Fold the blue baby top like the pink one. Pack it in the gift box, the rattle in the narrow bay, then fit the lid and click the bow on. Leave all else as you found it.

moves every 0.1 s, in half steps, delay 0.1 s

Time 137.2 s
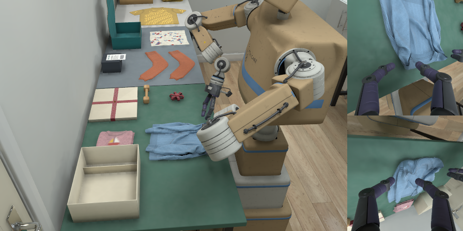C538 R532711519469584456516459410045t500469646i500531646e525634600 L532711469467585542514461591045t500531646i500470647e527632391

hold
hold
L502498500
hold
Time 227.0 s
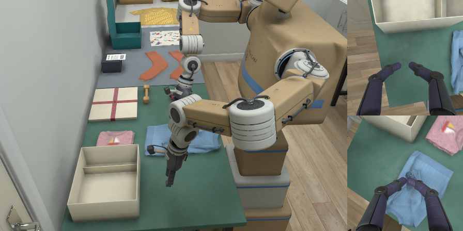C538 R498693482474591468446513583000t500495647i500511647e514604554 L492695413480597511501489599016t500516646i500483646e540604370

R502542454494476512500 L510504488502500498500
R504540458496476512500 L510504488504500498500
R503526474
L504498498
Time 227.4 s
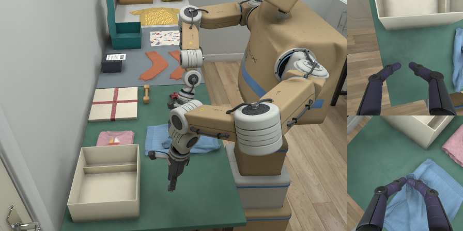C538 R498702472472588462431510572000t500495647i500511647e515613547 L494697410482597513501486599016t500516646i500483646e543605368

Rt500515492i500479490
R502496504t500511495i500486495
Rt500509496i500488496
hold
R502498504500498500500i500488495 L502496504
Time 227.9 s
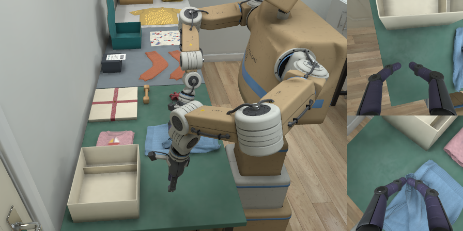C538 R498702472472588461431510572000t500495647i500511647e515613547 L494697410482597513501487599016t500516646i500483646e543605368

L502496506
hold
R504496504
hold
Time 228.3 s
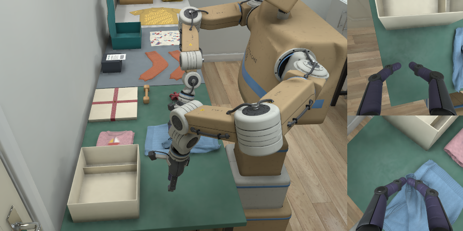C538 R498703472473588461431510572000t500495647i500511647e515613548 L494697410482597513501487599016t500516646i500483646e543605368

hold
R502498502
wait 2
Re500522504
Re499542516
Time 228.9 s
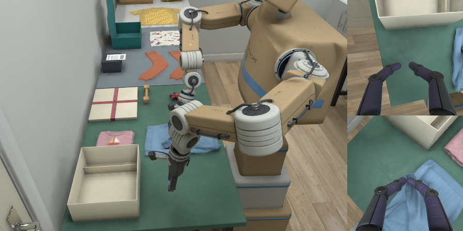C538 R498702472473588461431510571000t500495647i500511647e515613548 L494697410482597513501487599016t500516646i500483646e543605368

Re501550516
R502502498500498502500e504544506
R505514486500490504500e506530494
R507524476500482508500e507522484
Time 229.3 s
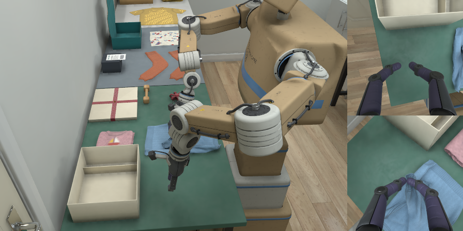C538 R498703472473588461430509570000t500495647i500511647e515622551 L494697410482597513501487599016t500516646i500483646e543606368

R507528472500480508500
R507528474500480508500
R509528474500480508500t500511495i500486494
R507526476500482508500
